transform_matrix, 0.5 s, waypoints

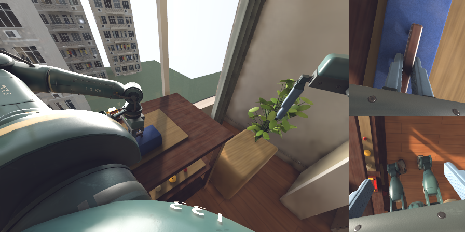R 415 -39 333, 0 0 -100, 0 -100 0, 110. L 209 419 102, -24 4 -97, 16 99 1, 14. Base. Head 43 39. Camera 92 58 494, 57 53 -63, 68 -73 0
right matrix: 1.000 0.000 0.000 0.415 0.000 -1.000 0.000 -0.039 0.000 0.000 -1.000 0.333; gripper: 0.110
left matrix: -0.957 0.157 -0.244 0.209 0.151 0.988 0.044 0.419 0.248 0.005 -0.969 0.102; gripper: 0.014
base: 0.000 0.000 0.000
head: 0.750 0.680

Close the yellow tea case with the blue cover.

left matrix: -0.957 0.157 -0.244 0.207 0.151 0.988 0.044 0.428 0.248 0.006 -0.969 0.179; gripper: 0.000
